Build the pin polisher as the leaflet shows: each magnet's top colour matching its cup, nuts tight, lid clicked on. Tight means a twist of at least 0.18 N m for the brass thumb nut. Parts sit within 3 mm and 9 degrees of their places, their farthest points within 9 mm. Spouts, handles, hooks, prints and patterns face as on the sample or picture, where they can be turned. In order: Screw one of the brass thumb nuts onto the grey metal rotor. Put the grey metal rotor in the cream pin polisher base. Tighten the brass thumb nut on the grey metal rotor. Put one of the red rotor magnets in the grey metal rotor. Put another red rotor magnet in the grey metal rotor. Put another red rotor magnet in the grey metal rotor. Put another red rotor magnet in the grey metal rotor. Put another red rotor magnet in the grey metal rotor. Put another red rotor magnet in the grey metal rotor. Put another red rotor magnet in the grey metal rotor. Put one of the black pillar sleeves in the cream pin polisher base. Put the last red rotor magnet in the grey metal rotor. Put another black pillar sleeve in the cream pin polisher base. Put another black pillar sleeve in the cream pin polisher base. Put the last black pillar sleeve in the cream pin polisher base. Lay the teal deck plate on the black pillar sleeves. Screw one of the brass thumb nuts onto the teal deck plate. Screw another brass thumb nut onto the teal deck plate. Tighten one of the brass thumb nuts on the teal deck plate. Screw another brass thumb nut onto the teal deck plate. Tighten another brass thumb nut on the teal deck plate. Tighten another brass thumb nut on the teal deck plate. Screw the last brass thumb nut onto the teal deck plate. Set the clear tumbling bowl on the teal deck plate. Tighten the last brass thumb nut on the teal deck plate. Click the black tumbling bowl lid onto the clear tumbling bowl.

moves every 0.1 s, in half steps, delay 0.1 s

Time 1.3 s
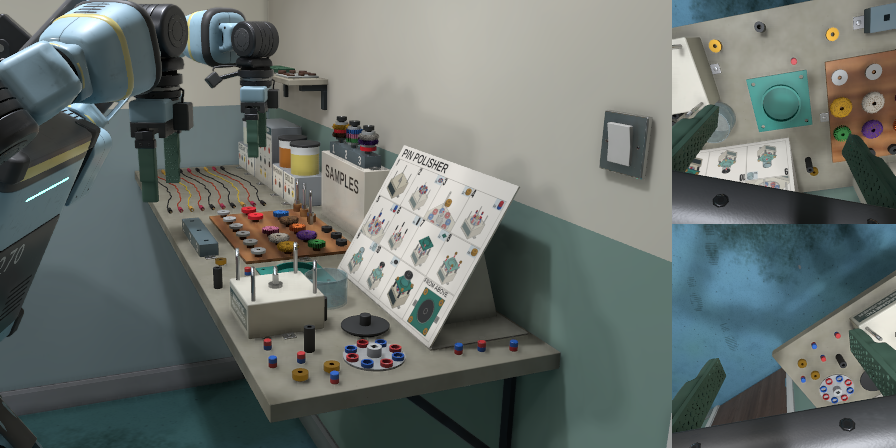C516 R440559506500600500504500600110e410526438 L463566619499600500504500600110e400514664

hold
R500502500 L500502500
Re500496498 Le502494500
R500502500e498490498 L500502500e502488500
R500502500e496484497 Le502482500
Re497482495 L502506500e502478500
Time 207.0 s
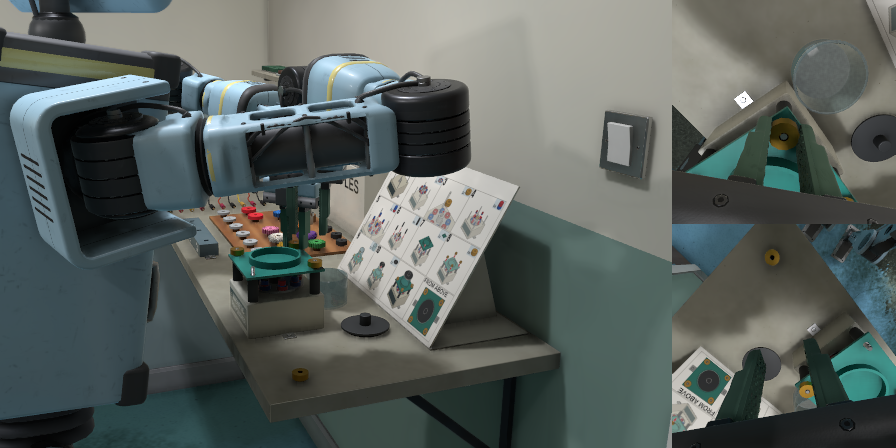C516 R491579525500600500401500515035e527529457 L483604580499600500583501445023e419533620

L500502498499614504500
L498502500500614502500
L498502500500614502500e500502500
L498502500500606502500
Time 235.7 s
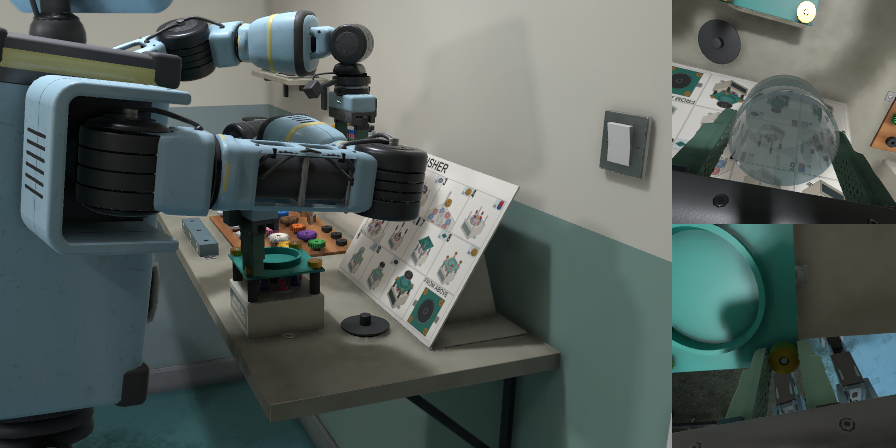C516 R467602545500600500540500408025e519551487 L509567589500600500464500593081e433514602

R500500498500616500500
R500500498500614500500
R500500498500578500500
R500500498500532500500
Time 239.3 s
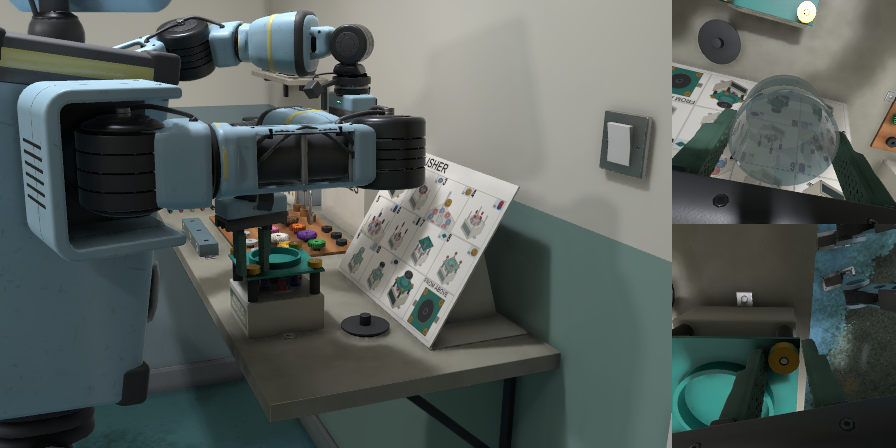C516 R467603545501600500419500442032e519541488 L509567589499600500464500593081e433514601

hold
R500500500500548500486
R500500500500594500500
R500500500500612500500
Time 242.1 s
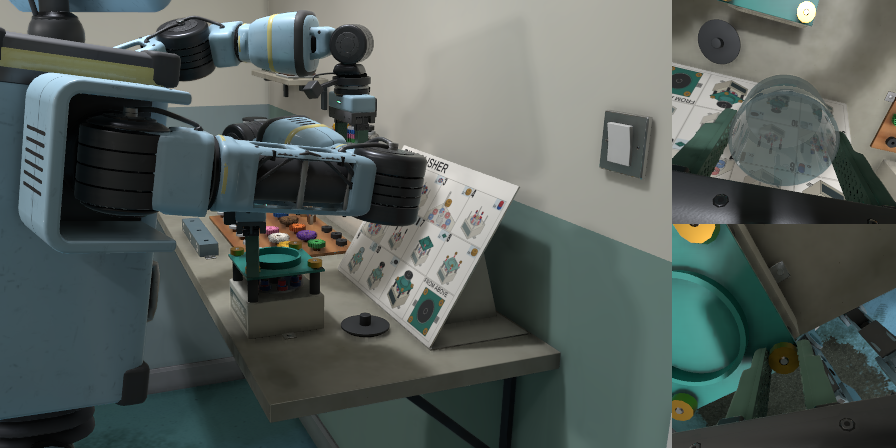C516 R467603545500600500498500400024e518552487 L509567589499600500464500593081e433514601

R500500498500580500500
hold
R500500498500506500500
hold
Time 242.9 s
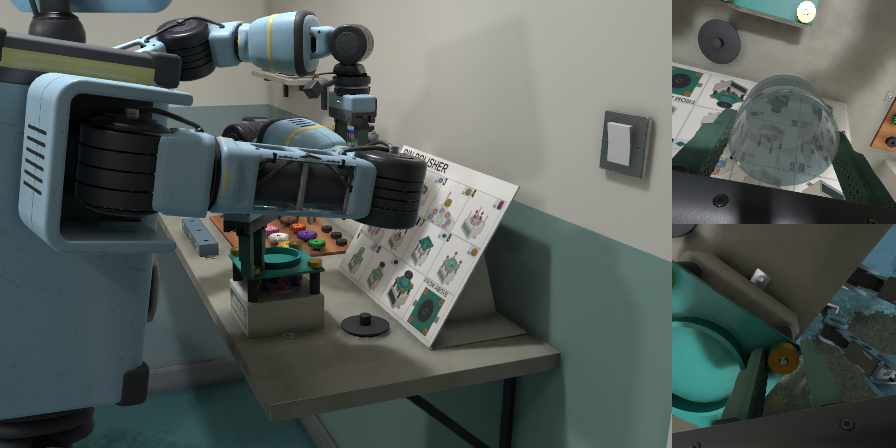C516 R468603545501600500476500403035e518553487 L509567589500600500464500593081e433514601

R500500500500382500500
R500500500500384500500
R500500500500384500500
R500500502500382500500
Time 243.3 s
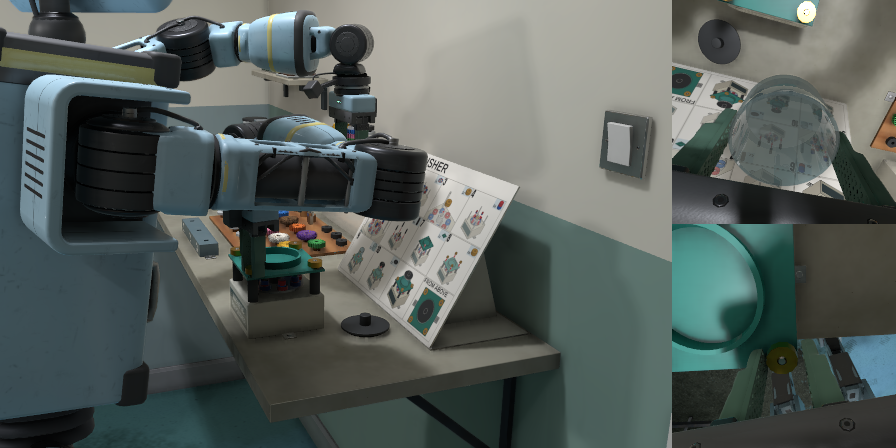C516 R468603545500600500560499420031e519551487 L509567589500600500464500593081e433514601

R500500500500382500500
R500500500500382500500
R500500500500382500500
R500500500500384500500
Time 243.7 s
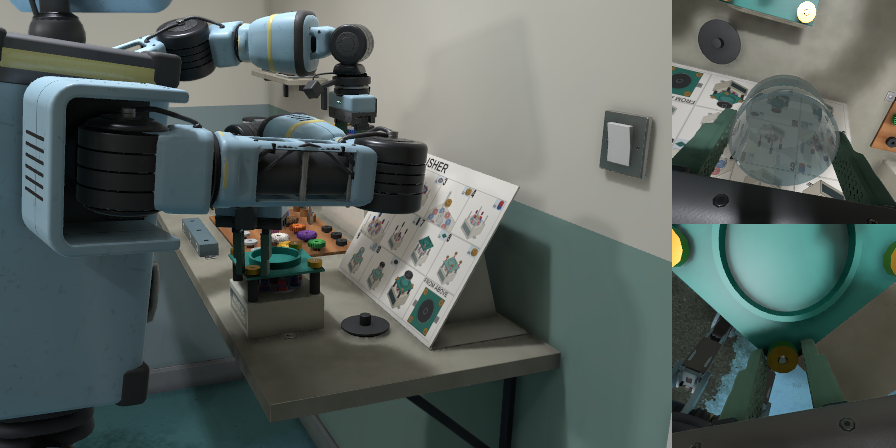C516 R468603545501600500600499496031e519548487 L509567589500600500464500593081e433514601

R500500500500392500500
R500500500500432500500
R500500500500476500500
hold
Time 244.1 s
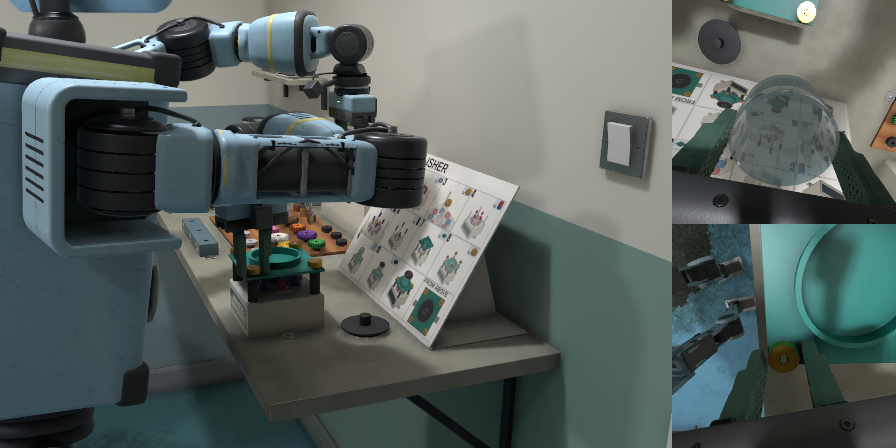C516 R468603545501600500583500555031e519547487 L509567589500600500464500593081e433514601

R500500500500500500500
hold
R500500500500506500486
R500500500500540500500
R500500500500576500500
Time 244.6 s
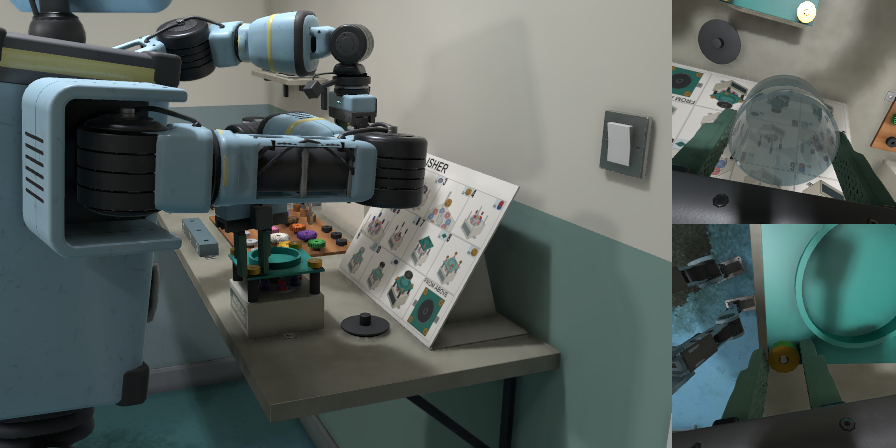C516 R468603545501600500586500551024e519547487 L509567589500600500464500593081e433514601

R500500500500592500500e500502500
R500500500500594500500
R500500500500594500500
R500500500500590500500
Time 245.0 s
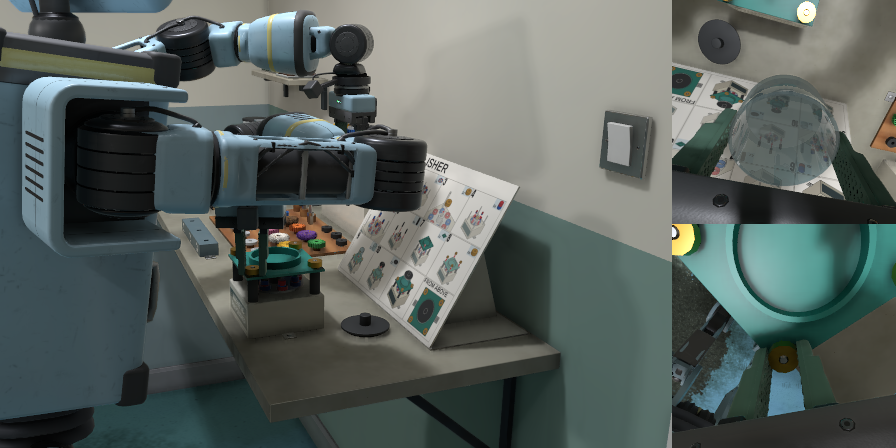C516 R467603545501600500599499486023e519548487 L509567589500600500464500593081e433514601

R500500500500570500500
R502500500500548500500
R502500500500538500500
R502500500500536500500
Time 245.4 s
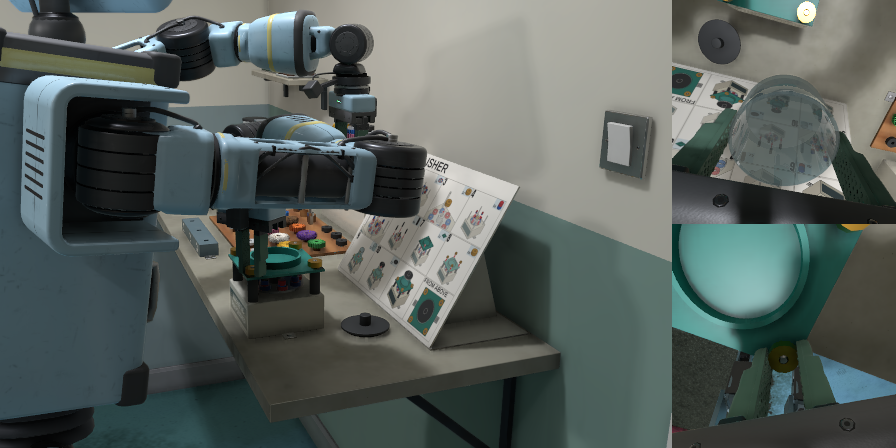C516 R467603545500600499582499442023e519550487 L509567589500600500464500593081e433514601

R502500500500528500500
R500500500500500500500
hold
hold
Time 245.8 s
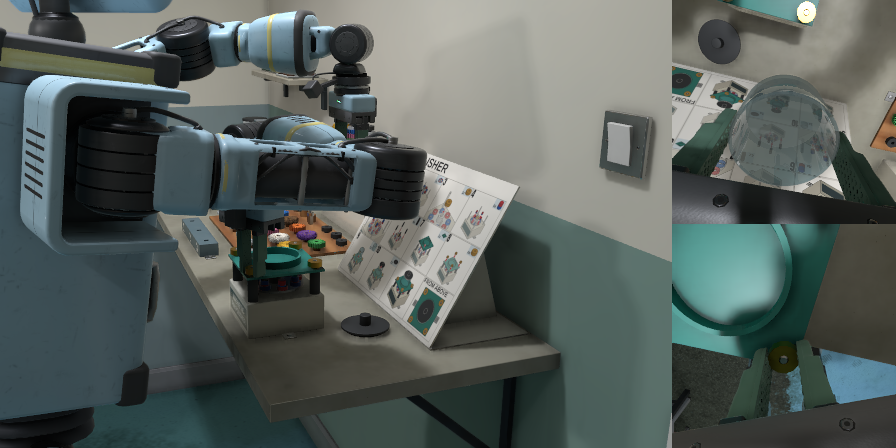C516 R467603545500600500575499433023e518550487 L509567589500600500464500593081e433514601

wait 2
R500500500500500500500
R500500500500510500500
R500500500500520500500
R500500500500518500500
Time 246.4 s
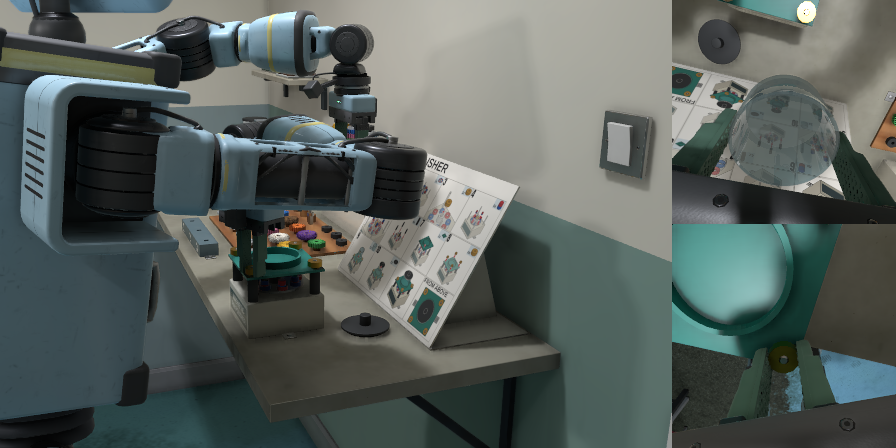C516 R467603545500600500574499432023e518550487 L509567589500600500464500593081e433514601

hold
hold
R500500500500504500512
hold
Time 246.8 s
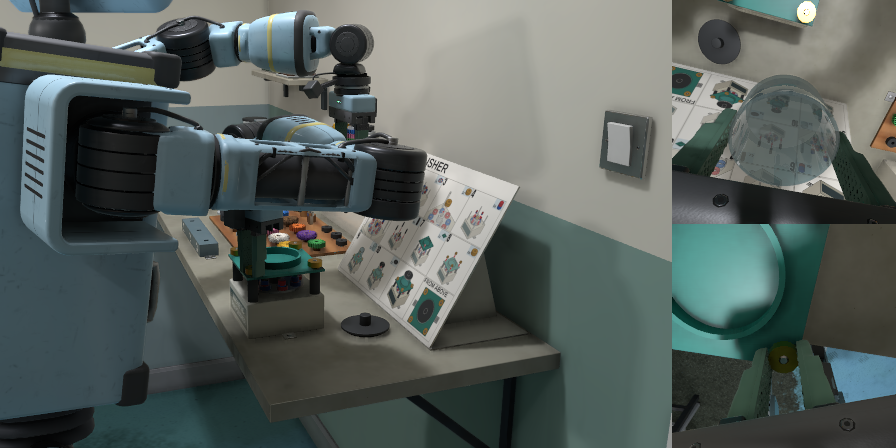C516 R467603545500600500569499428023e518551487 L509567589500600500464500593081e433514601

R500500500500502500500
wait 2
R500498500
R500496500
R500480500
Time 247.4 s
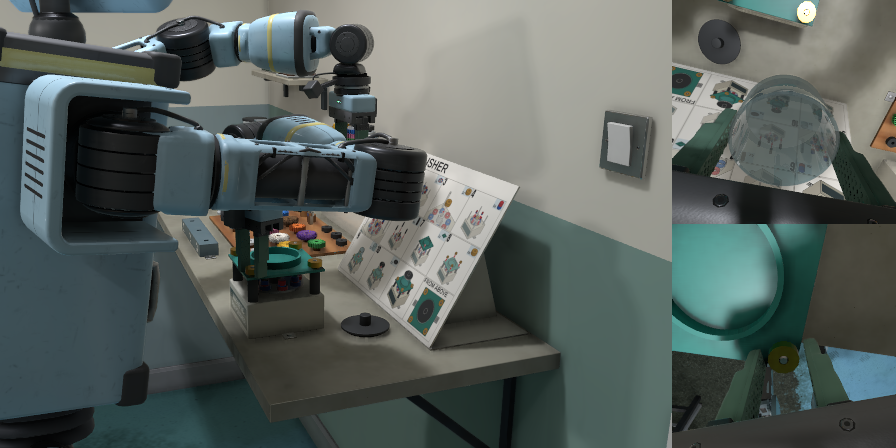C516 R467603545500600500568499427035e518551487 L509567589500600500464500593081e433514601

R504460501
R522440504
R545428508500502500500 L498500500
R575432511500506500500 L484504501
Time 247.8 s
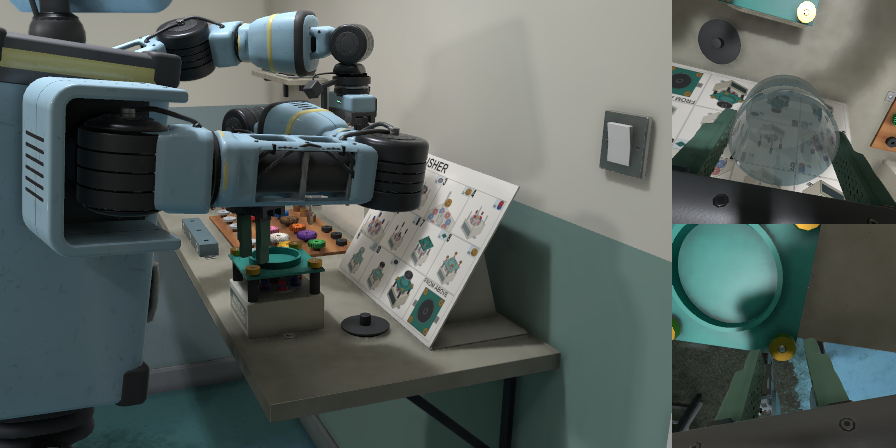C516 R469595545501600500568499427035e519546487 L509567589500600500464500593081e433514601

R599450514500506500500 L463508504
R611476516498506500500 L436514506
R612502519498508500500 L415520500
R603536517500508500500 L403528484e430492557
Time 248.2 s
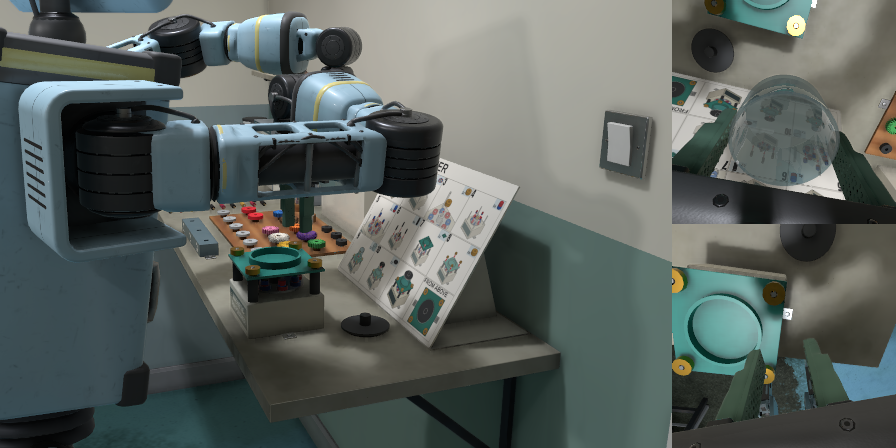C516 R489584548500600499565500424035e522540480 L501569589500600501464499593081e426513609

R591570513500506498500 L404536466e440494545
R576594509500506498500 L421542440e465500525
R560604508502506498500 L440546421e493502505
R542606505502504498500 L460544414
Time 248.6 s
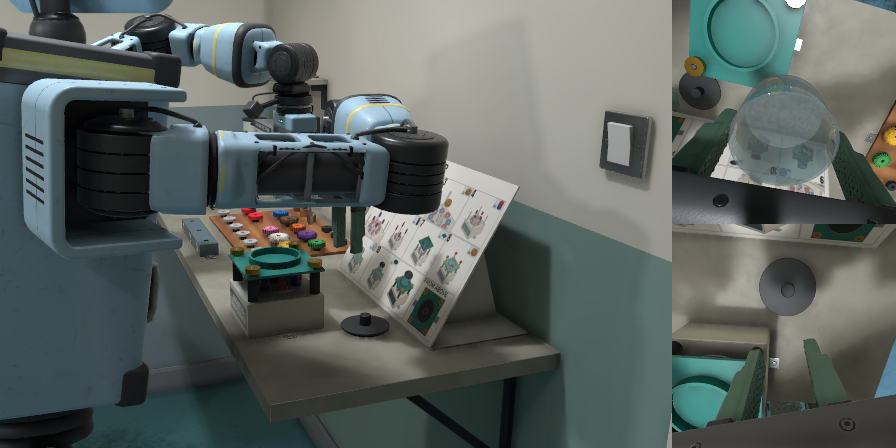C516 R509596552500600499561499421035e524546476 L482576582500600500464500593081e414512618

R526602502 L475540417
R512580502 L487528435
R502552502 L493516458
R498524502 L497508479
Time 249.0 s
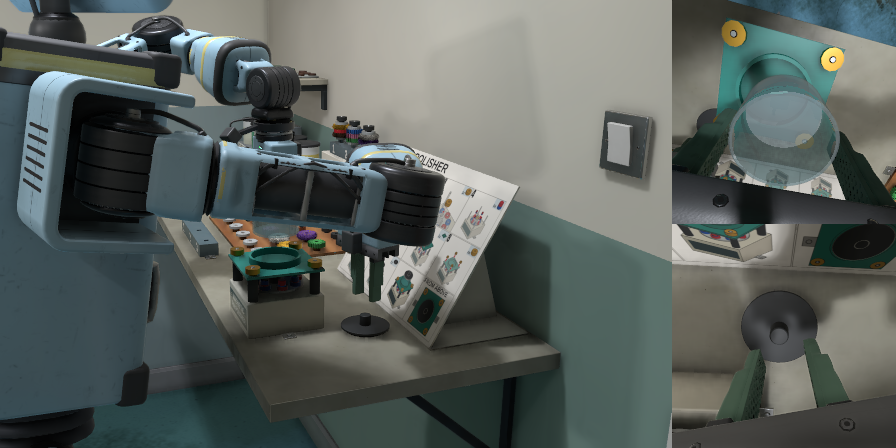C516 R516617553500600500559500420035e522556476 L475584565499600501464499593081e419513615

R498508500500502500500
hold
R500500500500500500500
R500502500 L500502500
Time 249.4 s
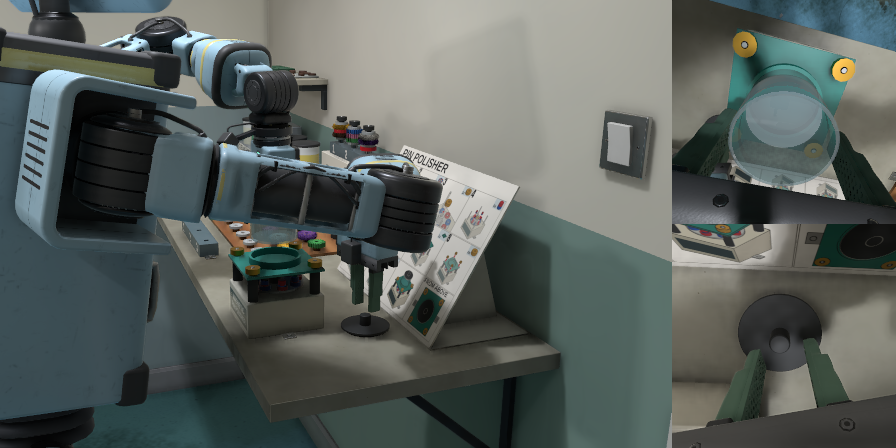C516 R515620553500600500559500419035e522558476 L475585562500600500464500593081e420514614

R499510504 L500516500
R499520506 L502532500500498500500
R499528504 L502534500
R500532502 L502528502500500500500e506508499
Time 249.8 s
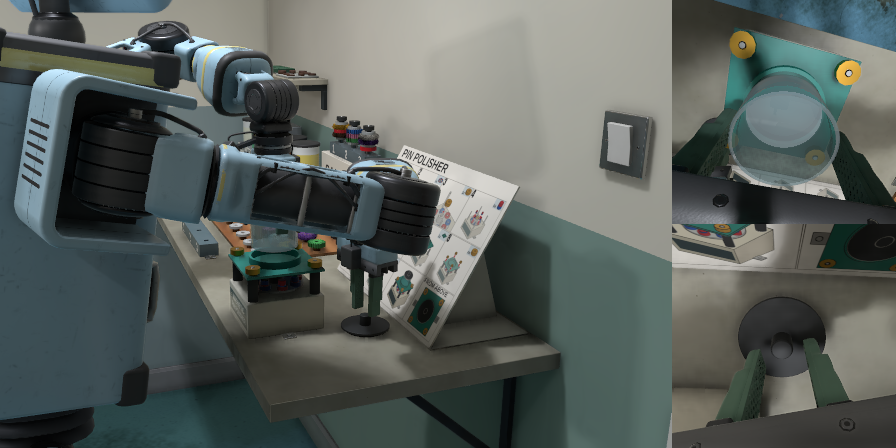C516 R516623553500600500559500419035e521559476 L475590562499600500463500593081e421516615

R500528502 L500522500
R500520500 L500518500
L500518500
L500518500
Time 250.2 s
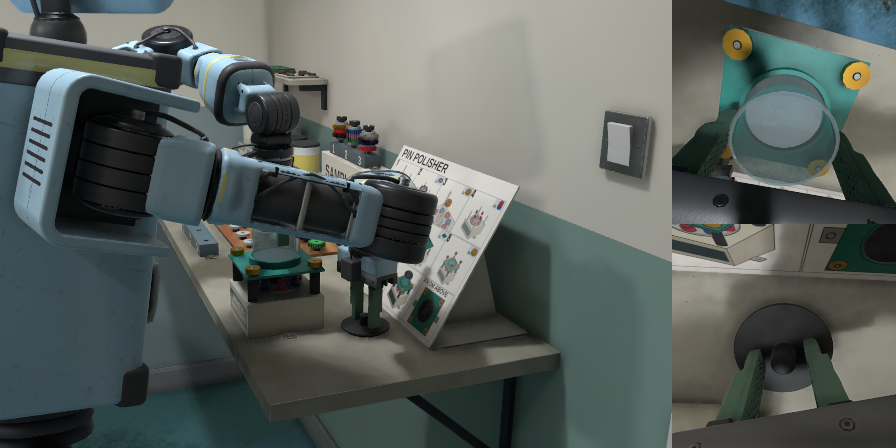C516 R516628554500600500559500419035e520562477 L475595563499600500464500593081e422518614

L500510500
hold
R500502500500500500478
hold
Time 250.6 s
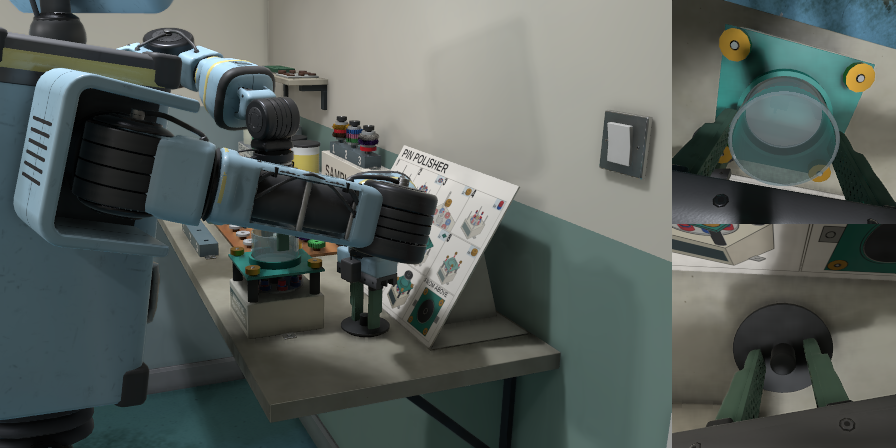C516 R516628554500600500559500419035e520562477 L475596563499600500464500593081e422519615

hold
hold
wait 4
R500478500 L500502500500500500518
R500454500
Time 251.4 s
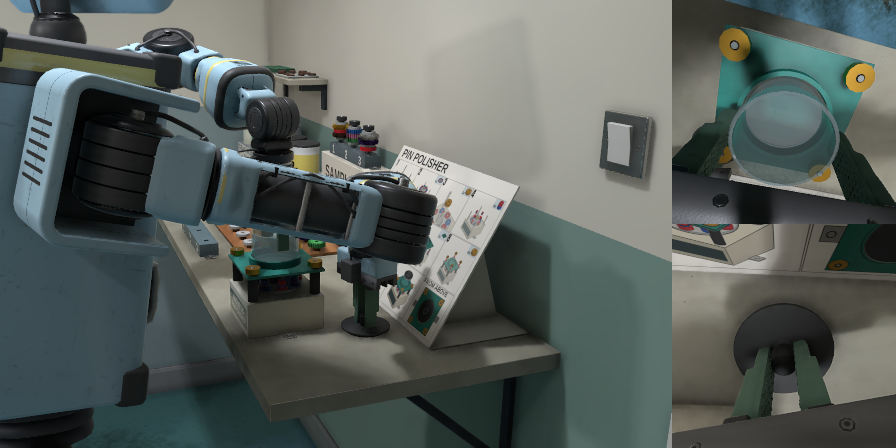C516 R516629554500600500559500419019e520562477 L475596562499600500464500593081e422519615

R502420502500502500500
R500398502 L500496500
R500380502 L498478500
R500378500e508434503 L498458502
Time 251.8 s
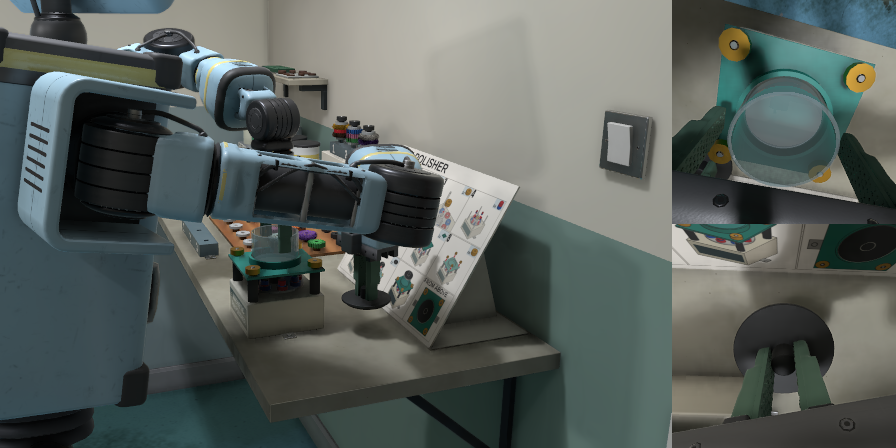C516 R516613554500600500558500419019e522554476 L475596563499600500464500593099e422519615

R493378503e503432507 L488434512
R479386507500494500500 L473418528
R447418513500464500500 L449426552
R420452519500432500500 L427446573e403478549
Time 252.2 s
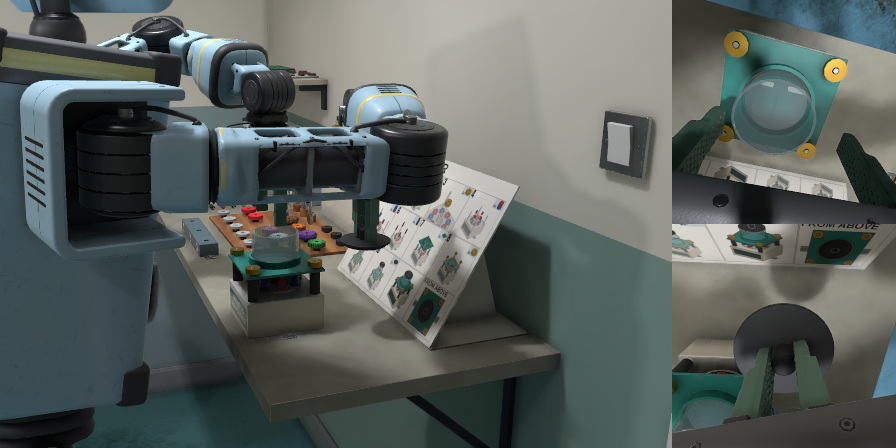C516 R514587554500600500560500420019e523541478 L472583565500600500463500593099e416512617

R400476526500418500500 L415470585e388492552
R392484529500414502500 L412486589e383508547
R392488527500418500500 L412502589e382522541
R401490522500426500500 L416510587e381530533
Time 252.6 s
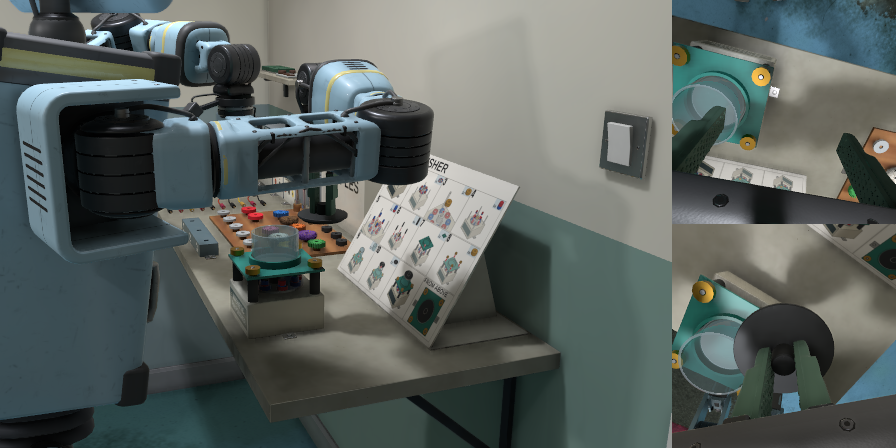C516 R493579559500600500594500465019e519537487 L455575583500600500464500593099e393511628

R424494516500442502500 L417518584e387538524
R451494512500462502500 L425516575e392538514
R477498506500482500500 L444514558e422530505
L463508538
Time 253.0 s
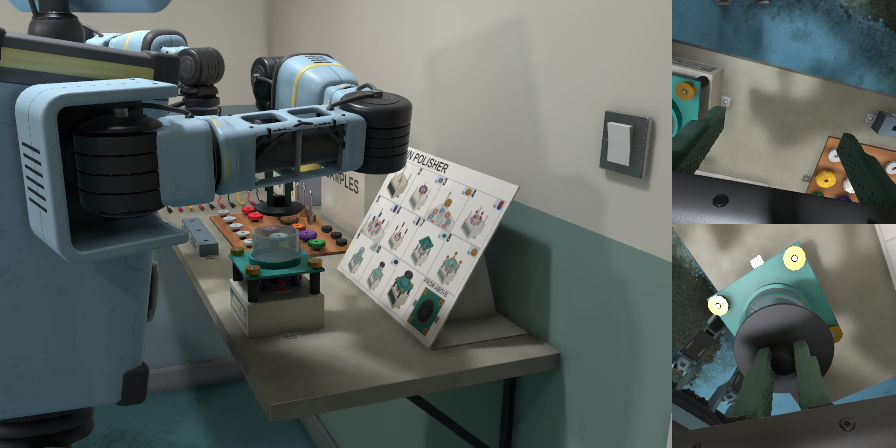C516 R476578563500600500600500509019e514536496 L437578601500600499464500593099e367519633

L483504519
hold
hold
hold
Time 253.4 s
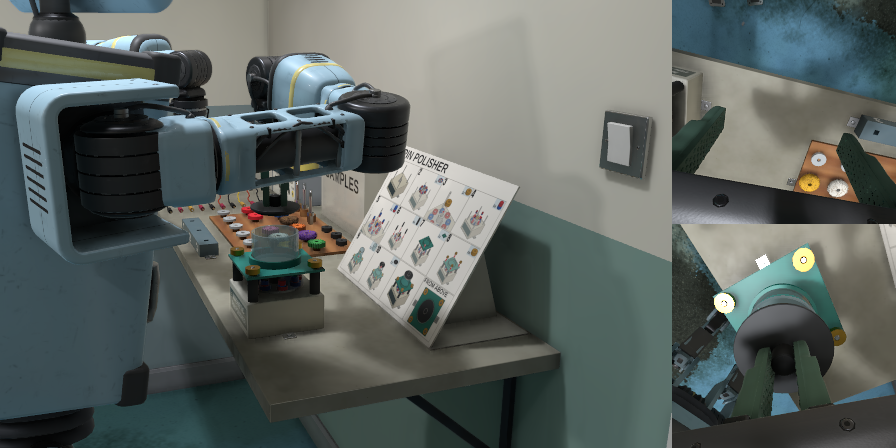C516 R475578563500600500599500511019e514536497 L432579606500600500464500593099e360521633

R500516500
R498532500
R498538500500498500500
R500534500
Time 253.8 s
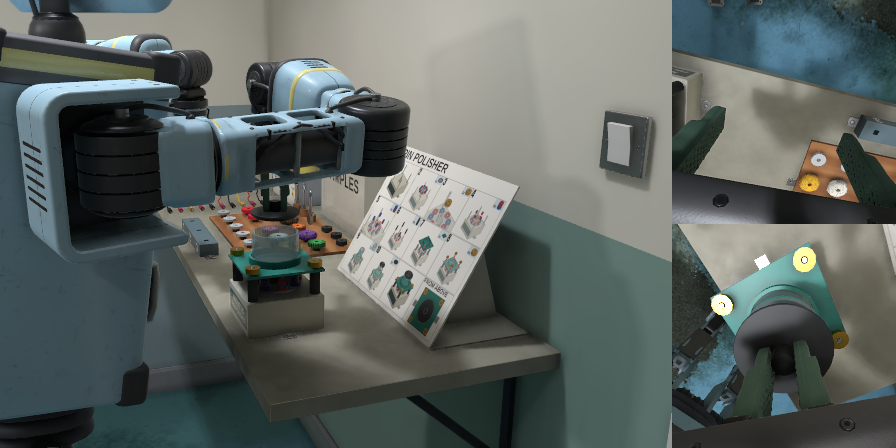C516 R475581563500600500599500511019e514538497 L432579606499600500464500593099e360521633

R500526500
R500518500
R500516500
R500516500
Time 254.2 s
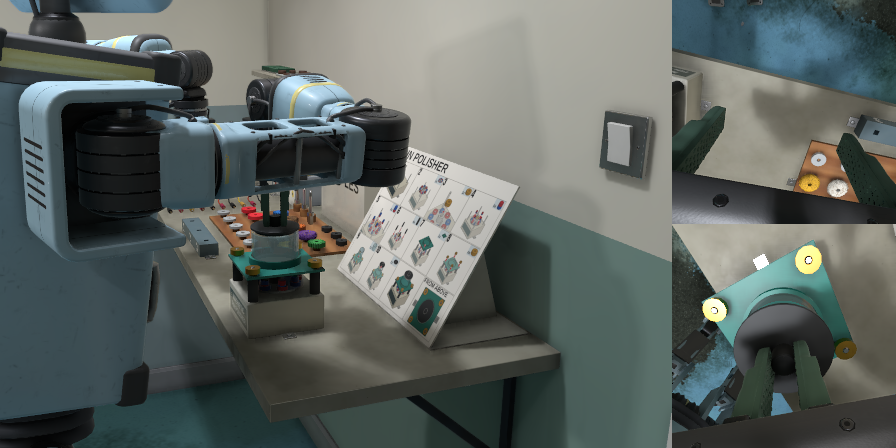C516 R475587563500600500599500512019e514541496 L432579606499600500463500593099e360521633

R498518500
R498524500
hold
hold
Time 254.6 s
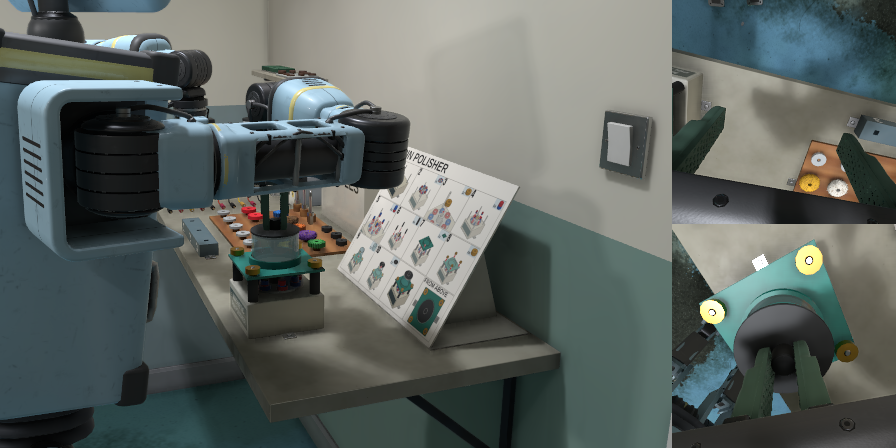C516 R475588563501600501599499512019e514542496 L432579606499600500464500593099e360521633

hold
hold
R500512500
R500502500
R500500500
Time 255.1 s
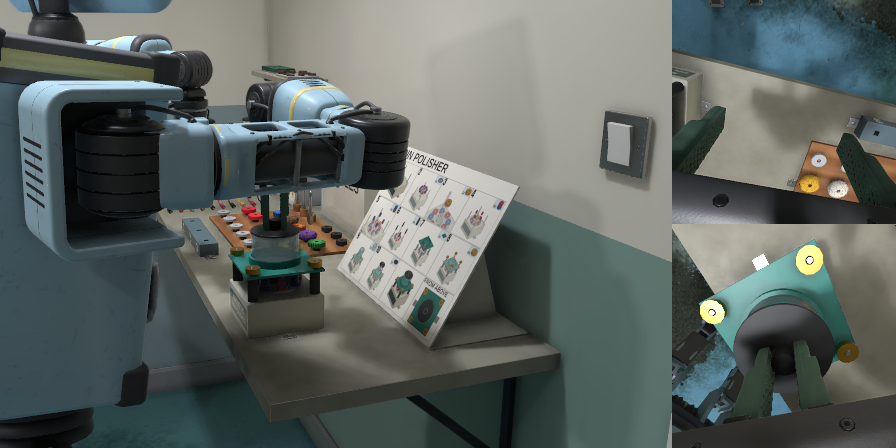C516 R475589563501600500599499512019e514542496 L432579606499600500464500593099e360521633

hold
hold
hold
R500500500500500500510
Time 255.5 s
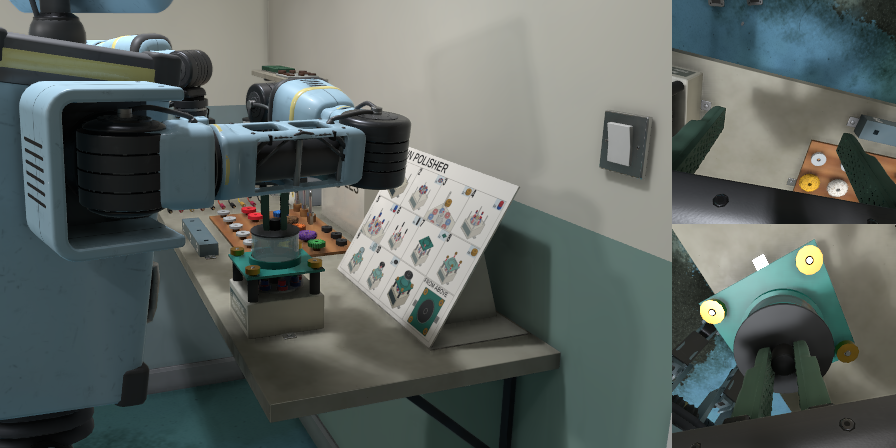C516 R475588563501600500599499512019e514542496 L432579606500600500464500593099e360521633

hold
hold
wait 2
R500500500
R500496500
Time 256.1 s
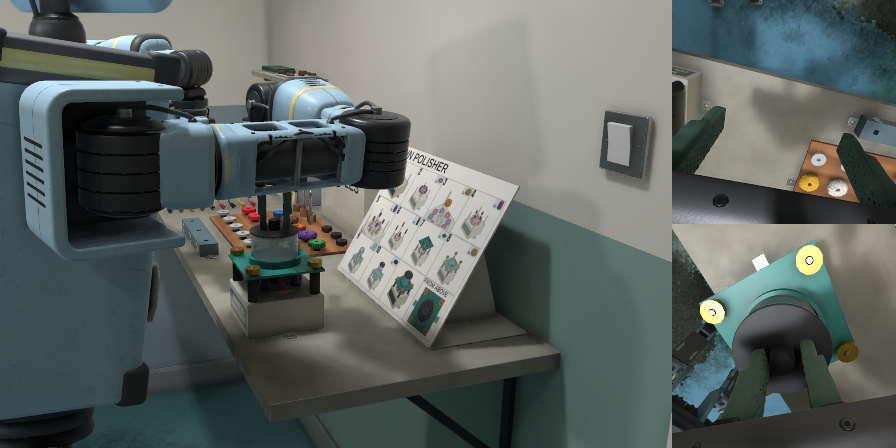C516 R475588563501600500599499512029e514542496 L432579606499600500463500593099e360521633

R500484500
R500470500
R503448496
R506430487
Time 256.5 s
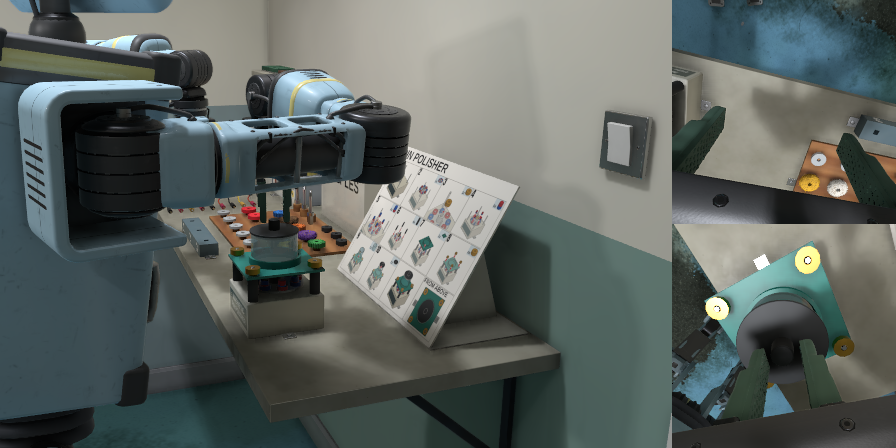C516 R475584563501600500599499512029e514540496 L432579606499600500463500593099e360521633

R514424464e515438468
R522428443500500500531e525436447
R525436437e524446443
R521446445e517448446
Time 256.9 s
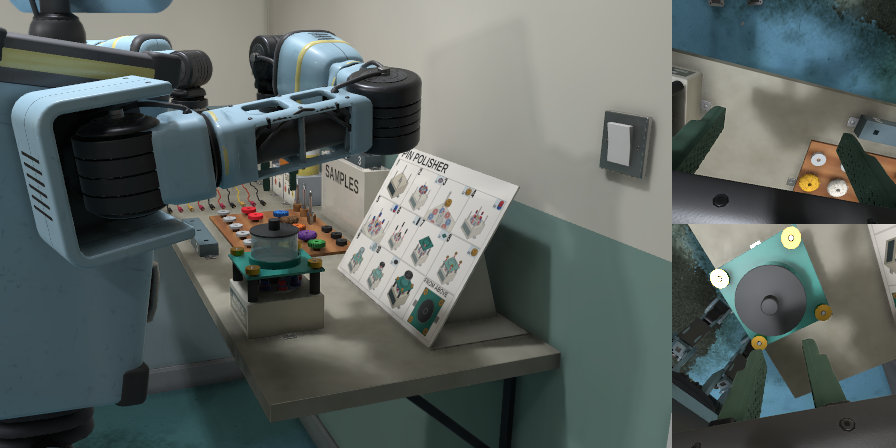C516 R479568554501600501599499512040e517528490 L432579606499600500464500593099e360521633

R515458460e509458459
R508472475
R504488488
hold
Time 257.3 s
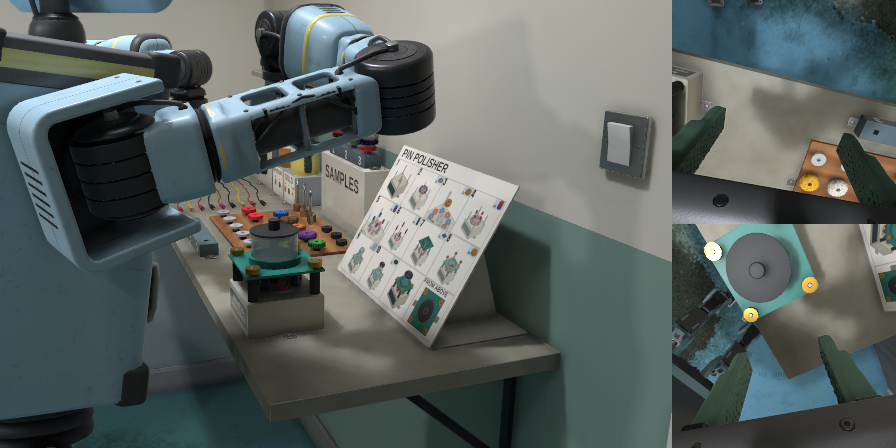C516 R481559546501600501599499512060e520520480 L432579606499600500463500593099e360521633

hold
hold
R500500500
hold
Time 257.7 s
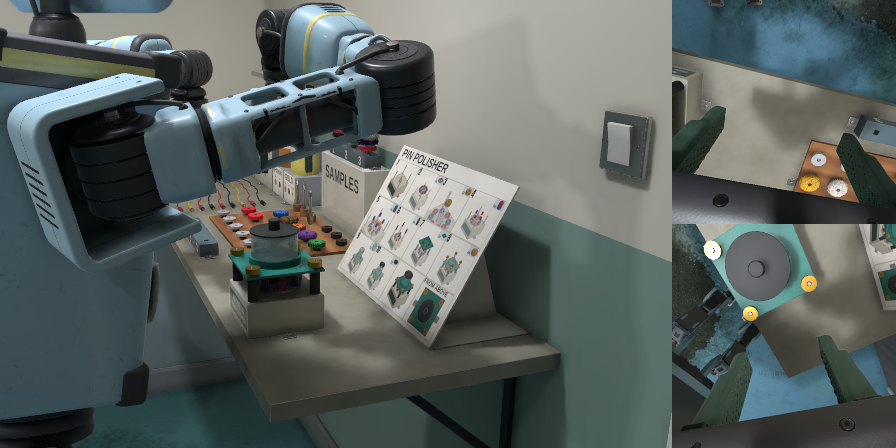C516 R482559546501600500599499512060e520520480 L432579606499600500463500593099e360521633

hold
hold
hold
hold
